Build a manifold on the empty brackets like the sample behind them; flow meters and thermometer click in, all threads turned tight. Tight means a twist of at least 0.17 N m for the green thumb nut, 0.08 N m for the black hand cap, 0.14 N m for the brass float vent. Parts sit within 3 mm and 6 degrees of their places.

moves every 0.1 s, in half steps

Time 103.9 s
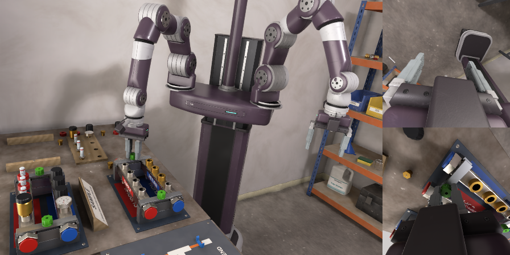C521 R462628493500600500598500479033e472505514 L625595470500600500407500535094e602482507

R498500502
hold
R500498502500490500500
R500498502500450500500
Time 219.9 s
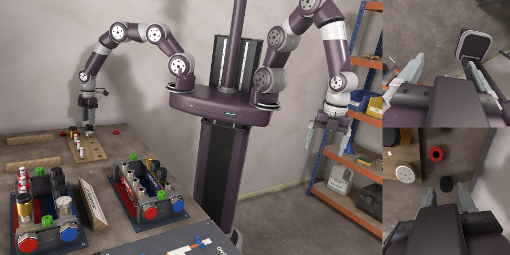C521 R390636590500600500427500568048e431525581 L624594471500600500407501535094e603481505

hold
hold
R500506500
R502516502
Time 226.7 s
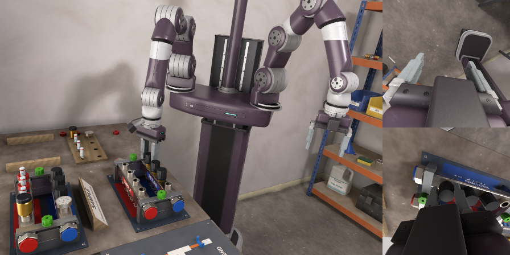C521 R477626488499600500579501438034e485506517 L625595470500600500407500535094e603481505

R498502504500614498500
R498502504500616498500
R498502504500616500500
R498502504500618500500
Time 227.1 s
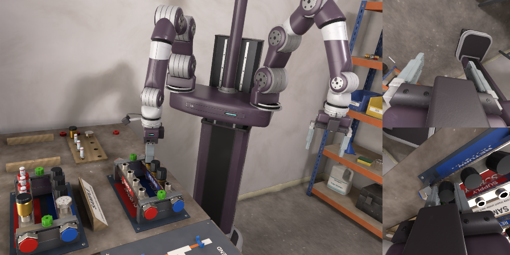C521 R477626488500600500503500400034e485506516 L625595470500600500407500535094e603481505

R498502504500618500500
R498502504500618500500
R498502504500616500500
R498502504500620500500
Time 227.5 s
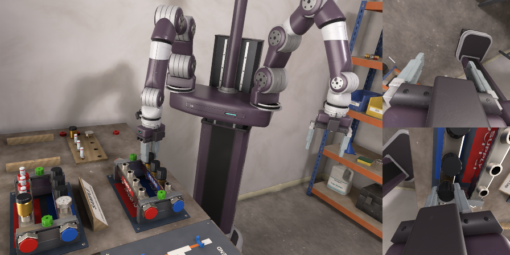C521 R477626488500600500425500434034e485506516 L625595470500600500407500535094e603481505

R498502504500618500500e503504506 Le500498500
R498502504500618500500
R498502504500616500500
R498502504500618500500
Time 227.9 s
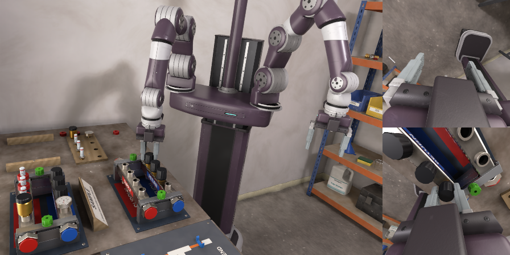C521 R477626488500600500401500516034e485506517 L625595470500600500407500535094e603481505

R498502504500618500500
R498502504500618500500
R498502504500616500500
R498502504500618500500
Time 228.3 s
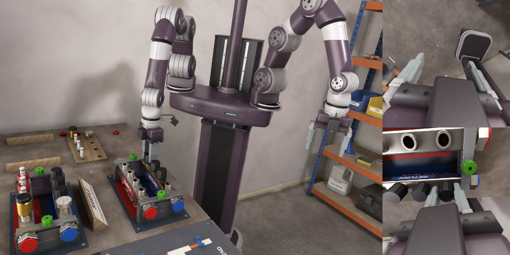C521 R477626488500600500450500587034e485506517 L625595470500600500407500535094e603481505

R498502504500618500500
R498502504500618500500
R498502504500616500500
R498502504500616500500
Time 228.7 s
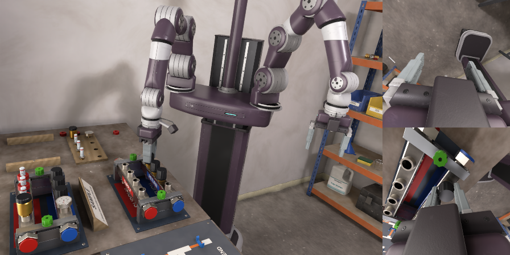C521 R477626488500600500536500593034e485506517 L625595470500600500407500535094e603481505

R498502504500618500500
R498502504500618500500
R498502504500618500500
R498502504500610500500
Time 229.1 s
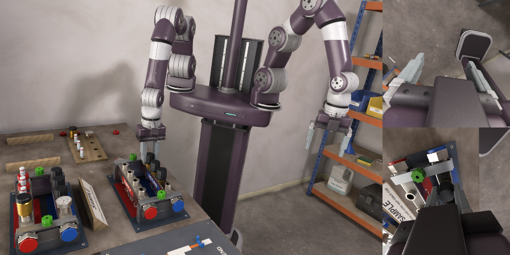C521 R477626488500600500595500532034e485506517 L625595470500600500407500535094e603481505

R498502504500568500500
R498502504500524500500
hold
hold
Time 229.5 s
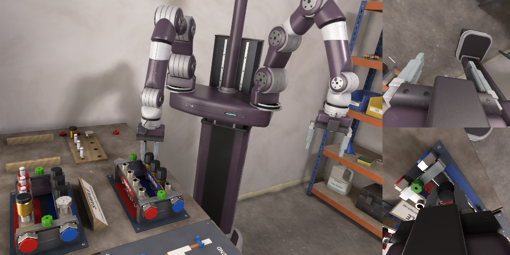C521 R477626488500600500600500502034e485506517 L625595470500600500407500535094e603481505

R498502504500502500510
hold
hold
R500498502
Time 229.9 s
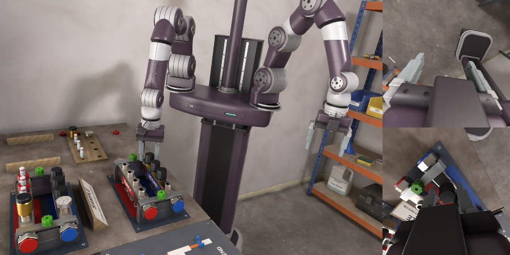C521 R477627489500600500600500501044e485506516 L625595470500600500407500535094e603481505

R500498502500474500500
R500498502500428500500
R500498502500396500500
R498498502500386500500
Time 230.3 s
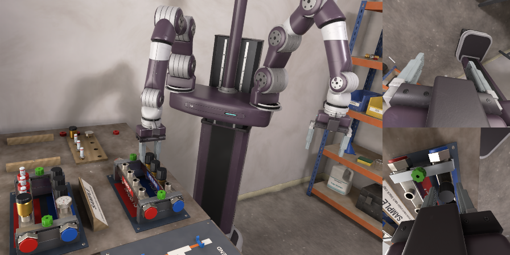C521 R477626489500600500583500556044e485506516 L625595470500600500407500535094e603481505

R498498502500386500500
R500498502500386500500
R500500502500386500500e503504506 Le500498500
R498500502500384500500
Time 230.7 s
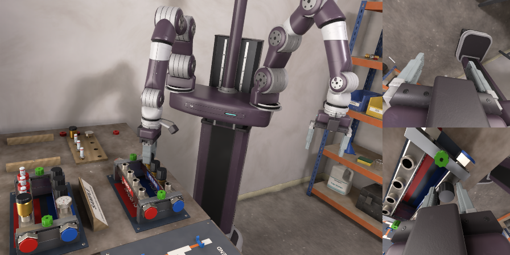C521 R477627489500600500511500599044e485506517 L625595470500600500407500535094e603481505

R498498502500386500500
R500498502500386500500
R500498502500386500500
R498498502500386500500
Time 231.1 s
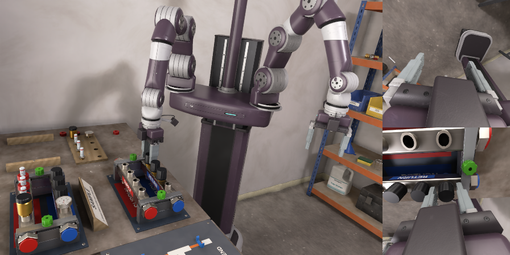C521 R477626489499600500431500572044e485506517 L625595470500600500407500535094e603481505

R498498502500384500500
R500500502500386500500
R500500502500388500500
R500498502500388500500
